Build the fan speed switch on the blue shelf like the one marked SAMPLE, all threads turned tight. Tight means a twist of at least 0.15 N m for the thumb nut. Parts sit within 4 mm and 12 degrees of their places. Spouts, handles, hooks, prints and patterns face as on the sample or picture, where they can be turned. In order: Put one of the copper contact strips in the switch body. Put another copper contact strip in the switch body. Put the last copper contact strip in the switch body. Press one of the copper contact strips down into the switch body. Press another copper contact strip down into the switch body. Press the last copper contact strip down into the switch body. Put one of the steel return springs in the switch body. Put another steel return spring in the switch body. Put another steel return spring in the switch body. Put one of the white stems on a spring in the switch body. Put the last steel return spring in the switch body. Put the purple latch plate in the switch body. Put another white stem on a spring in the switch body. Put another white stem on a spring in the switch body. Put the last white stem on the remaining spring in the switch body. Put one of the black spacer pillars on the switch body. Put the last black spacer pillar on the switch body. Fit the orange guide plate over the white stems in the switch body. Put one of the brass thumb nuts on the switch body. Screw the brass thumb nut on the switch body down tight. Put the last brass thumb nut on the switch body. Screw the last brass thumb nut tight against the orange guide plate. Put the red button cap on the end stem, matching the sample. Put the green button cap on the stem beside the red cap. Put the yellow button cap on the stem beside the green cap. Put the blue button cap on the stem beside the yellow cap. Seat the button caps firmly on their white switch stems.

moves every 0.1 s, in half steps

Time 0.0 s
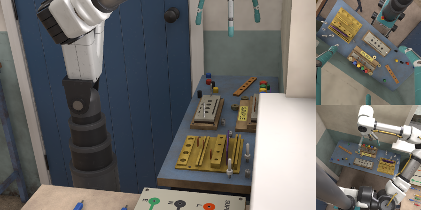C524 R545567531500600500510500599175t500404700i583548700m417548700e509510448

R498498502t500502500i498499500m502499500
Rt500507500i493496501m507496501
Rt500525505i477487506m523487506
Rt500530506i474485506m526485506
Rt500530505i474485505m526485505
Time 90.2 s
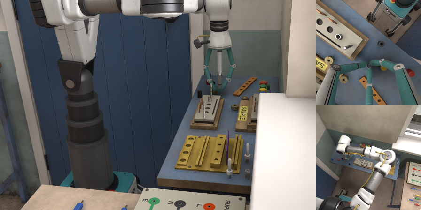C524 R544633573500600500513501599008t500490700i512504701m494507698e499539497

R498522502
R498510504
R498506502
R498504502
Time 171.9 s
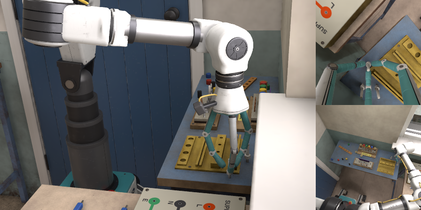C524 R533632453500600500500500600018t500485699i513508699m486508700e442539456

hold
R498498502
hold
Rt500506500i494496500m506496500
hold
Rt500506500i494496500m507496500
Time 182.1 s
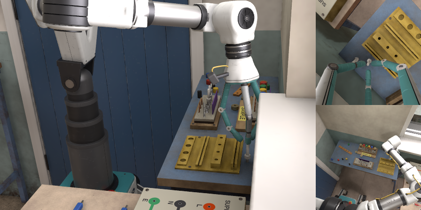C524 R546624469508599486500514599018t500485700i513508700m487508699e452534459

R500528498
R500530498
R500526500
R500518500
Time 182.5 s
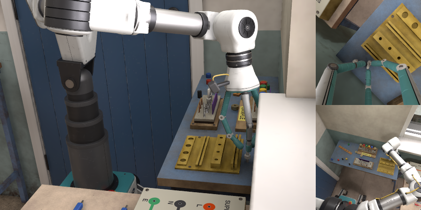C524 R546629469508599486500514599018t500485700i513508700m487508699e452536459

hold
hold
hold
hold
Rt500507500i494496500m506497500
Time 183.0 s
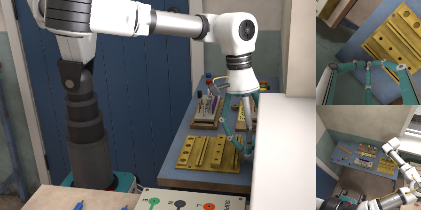C524 R546630469508599486500514599018t500485700i513508700m487508699e453536459

hold
Rt500507500i493496500m506496500
Rm504498500
Rt500504499i496498499m505497499
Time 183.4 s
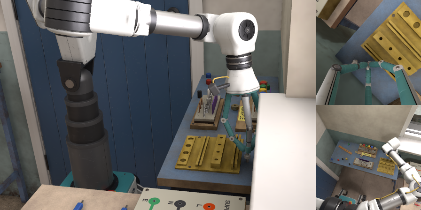C524 R546630469508599486500514599005t500492700i508504700m492505700e453536459

Rt500506499i494498499m508495499
Rt500507498i492497498m508495498
Rt500508498i491496497m509494498
Rt500509497i490495496m510494496
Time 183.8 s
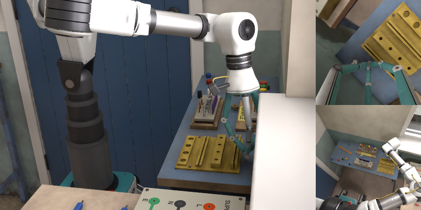C524 R546630469508599486500514599004t500493700i507504701m492505701e453536459

Rt500509496
hold
hold
hold
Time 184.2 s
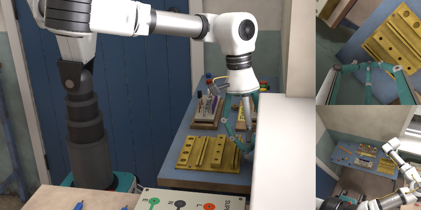C524 R546630469508599486500514599003t500494699i507504700m492505701e453536459

R498482506
R496468512e500484502
R491450530
R485442550500498500500
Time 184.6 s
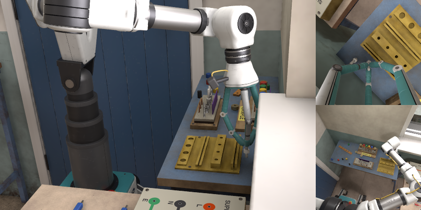C524 R546625471508599486500514599003t500494699i507504701m492505701e452534459

R478444579502496500500
R473454603502494500500
R469462619502494500500
R469466627502494500500e514478510
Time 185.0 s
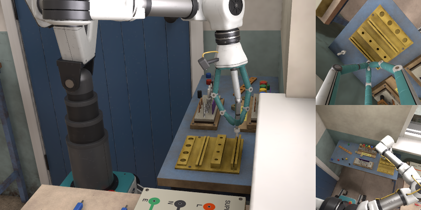C524 R542618487509599487497513599003t500494699i507504701m492505701e452531460

R467468629504492502500e518474512
R467468631504492502500
R467468631504492502500
R467468631504492500500
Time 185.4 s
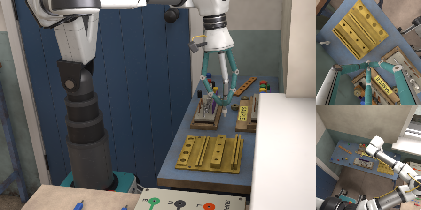C524 R537614507509599489493511599003t500494699i507504701m492505701e456527462

R467470631504492500500e539474527
R467472629504494500500e539468529
R469480619504494502500e543474531
R471494605504494502500e541482529
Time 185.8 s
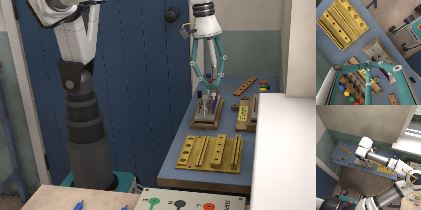C524 R532610527509599491489510599003t500494699i507504701m492505701e462522467

R478518581e537502521
R484538558502496500500e530514513
R491546536
R494544518
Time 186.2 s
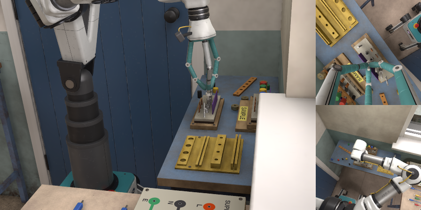C524 R530615536509599492487509599003t500494699i507504701m492505701e468522471

R496530508
hold
hold
hold
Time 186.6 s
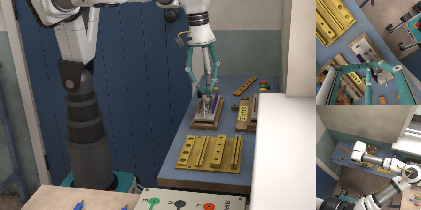C524 R529619536509599493487509599003t500494699i507504701m492505701e469524471

hold
R500498500512500500500
R500498498520500501500
R498500496520500501500
R498502498
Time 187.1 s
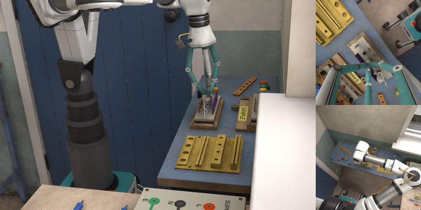C524 R529619536509600500487501599003t500494699i507504701m492505701e466527468

hold
R500502502
hold
R498500500
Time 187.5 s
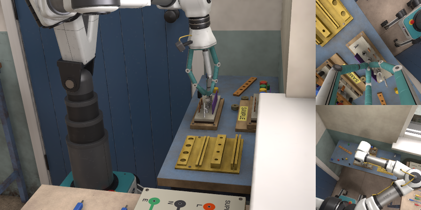C524 R530619536509600503487499599003t500494699i507504701m492505701e465528467

hold
R500500502
R500500504
R500498506
R498498506
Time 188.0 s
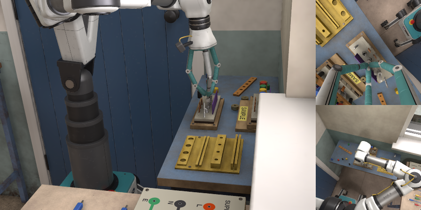C524 R530620536509600502487499599003t500494699i507504701m492505701e465528467

R496498506
R496498504
R496498500
R498498500
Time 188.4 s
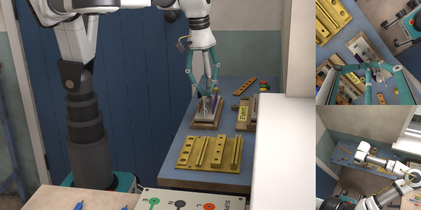C524 R529620536509600502487499599003t500494699i507504701m492505701e465528467

R500500500
R500502502
R500506502
hold
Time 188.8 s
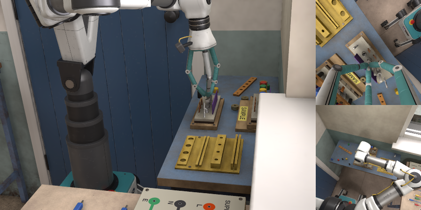C524 R529620536509600502487499599003t500494699i507504701m492505701e465528467

hold
hold
hold
R498502504t500499500i499499499m501499499
R498506504t500498501
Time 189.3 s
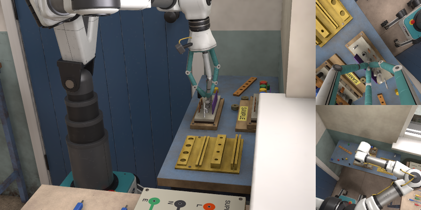C524 R529621536509600502487499599004t500494699i507505701m492505701e465528467

R498508504
R498508502t500501501
Rt500503500
Rt500505499
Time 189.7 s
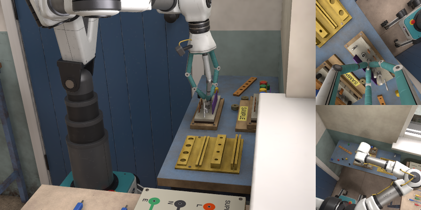C524 R529622536508600502487499599005t500492701i508504700m491505701e465529467

hold
hold
hold
Rt500498499i502501499m497502500
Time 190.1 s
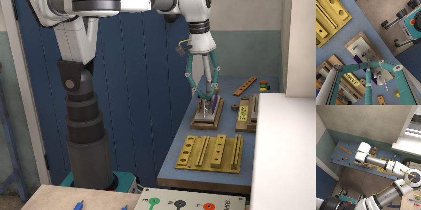C524 R529623536509600502487499599005t500494700i508505700m491506701e465529467

hold
Ri503501499
Rt500497500i504502501m499500500
Rt500497500i503502501m499500499
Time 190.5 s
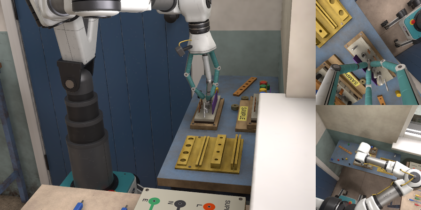C524 R529623536509600502487499599011t500491699i511506699m488508701e465529467

Rt500497500i502501500m498500499
Rt500497500
Rt500496500
hold
Rt500498500
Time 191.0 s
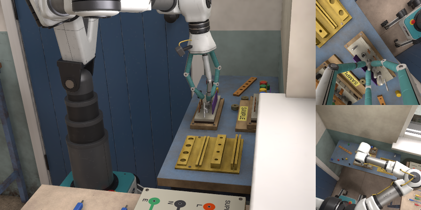C524 R529623536509600502487499599017t500485699i513507699m487508700e465529467

Ri501500500
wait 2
R500482502
R500468496502504498500
R503456480504514496500
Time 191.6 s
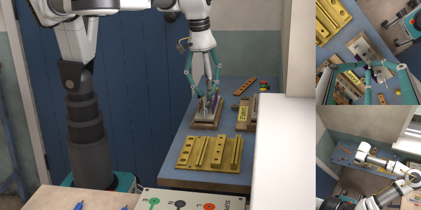C524 R530620536509600503488498599018t500485699i514507700m487508700e465529466

R505456458506528496500e449492475
R510470428510546492500e427504464
R516484406514562490500
R517498390516576488500
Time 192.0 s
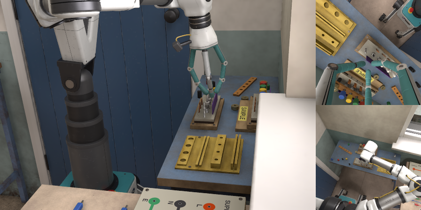C524 R532616525514599506513492599018t500485699i514507700m487508700e455529462

R519504386518582486500
R519506386518584486500
R517506390516584486500
R517506392516586484500e423530476
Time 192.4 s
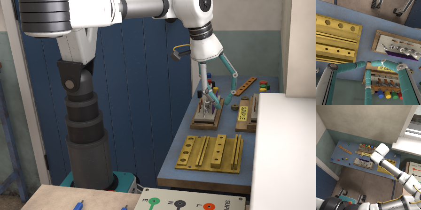C524 R536617507524597507554480582018t500485699i514507700m487508700e441535456

R517506394516586484500
R519506394518586484500
R519506394518584484500
R519506392518584486500
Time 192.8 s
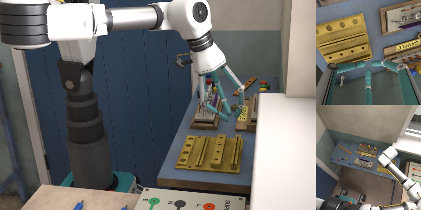C524 R540618489534594503583468546018t500485699i514507700m487508700e431539453

R519506390518586486500
R519506388518586486500
R521508389516584484500
R521512397514574486500e486510498
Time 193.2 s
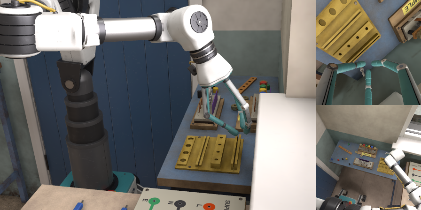C524 R543619471540591495591460501018t500485699i514507700m486508700e426543453

R522518413512562488500
R522524439508542492500
R521526465504524496500
R512520482
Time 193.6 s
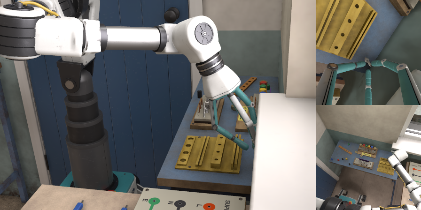C524 R547623460542590489587457478018t500485699i514507700m487508700e426544453

R506510494
hold
hold
hold
R504508504
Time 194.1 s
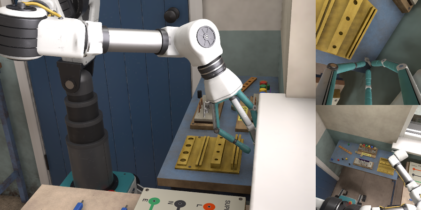C524 R548624459542590489587457477018t500485699i514507700m487508700e427544453

R508518504
R512526502
R514530500
R514530498500500498500
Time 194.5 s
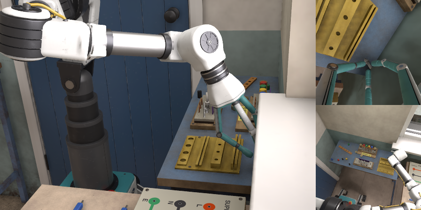C524 R550628459542590489587457477018t500485699i514507700m487508700e430545453

R512526498
R508518500
hold
R500502502
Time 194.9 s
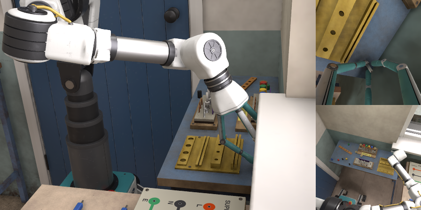C524 R551632459543590489587456477018t500485699i514507700m487508700e432546453

hold
R498498502
hold
Rt500506500i494497500m507496499
hold
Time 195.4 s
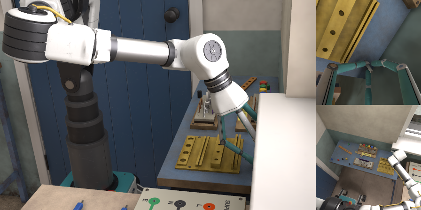C524 R551632459543590489587456477016t500486699i513507700m488507700e432546453

Rt500506500i493497500m507496499
Rt500504500i496498500m503498500
Rt500506500i494497499m504498500
Rt500507499i492495498m506497499
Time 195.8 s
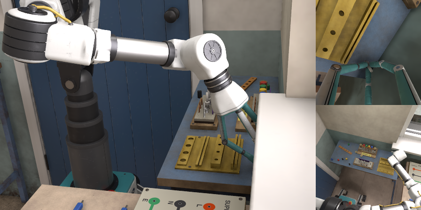C524 R551632459543590489587456477006t500491700i508505700m492504700e432546453

Rt500508499i491494498m508496499
Rt500508498i490493497m509495498
Rt500509496i490493495m510494496
Rt500506497i491493496
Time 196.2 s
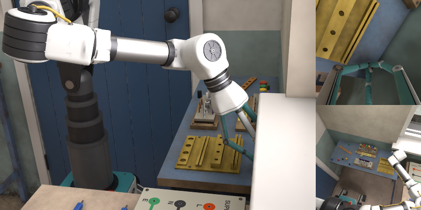C524 R551632459543590489587456477003t500494701i507505701m492505701e432546453

hold
hold
R492482506
R484468514500496500500
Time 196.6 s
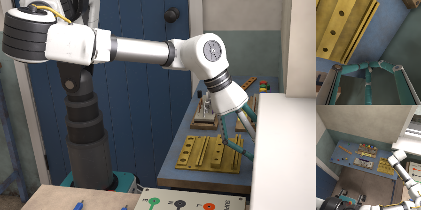C524 R551632459543590489587456477003t500493700i508504701m493504701e431546453

R471452533498480502500
R465444555496462502500
R462450577496440504500e464484497
R464462593494424506500
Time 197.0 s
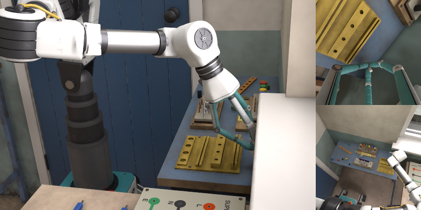C524 R547626464543590493589456488003t500493700i508504701m493504701e426545452

R467472599494414508500
R471478601494408508500
R475478599494408508500
R475478599496406506500
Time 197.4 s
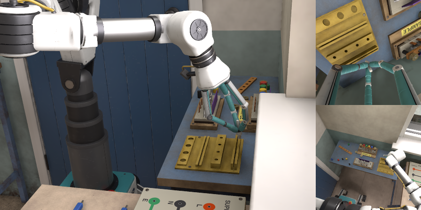C524 R542621482538592511584461537003t500493700i508504701m493504701e425542453

R475478597494406506500
R475478595494406506500e546474507
R477478597494406508500
R477478597494408508500
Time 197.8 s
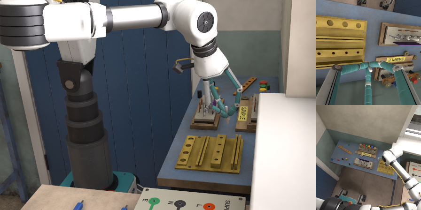C524 R538619496527593523561464571003t500493700i508504701m493504701e431539454

R477478601494408508500
R475480603494408508500
R475478607496408506500
R475482607496410506500e585474530
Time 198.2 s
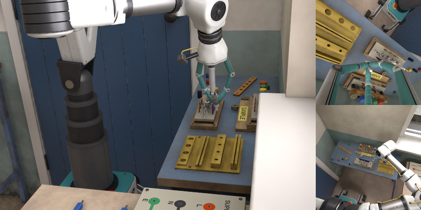C524 R532615515507595530514469594003t500493700i508504701m493504701e443535457

R477496597496422506500
R482514582496438504500
R487530556498458504500
R491536532
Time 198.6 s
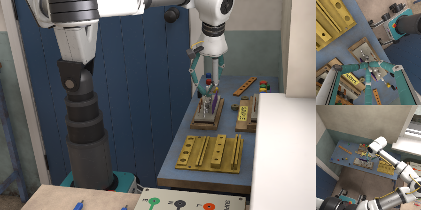C524 R529617528494596528479471593003t500493700i508504701m493504701e455532461

R496528514
R498516506
hold
hold
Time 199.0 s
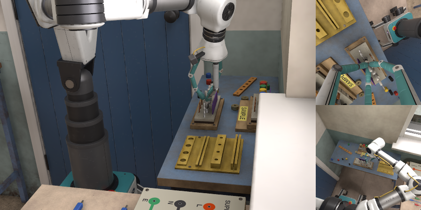C524 R528620530492596528475471592003t500493700i508504701m493504701e457534462

hold
R498498502
hold
R498500502
R498502500500498502500
hold
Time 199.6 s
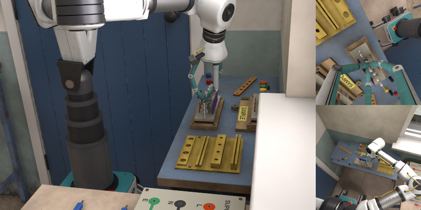C524 R528621529492596528475471592003t500493700i508504701m493504701e457534462

R498502502
R498500502
R498500502
hold
R500498502
hold
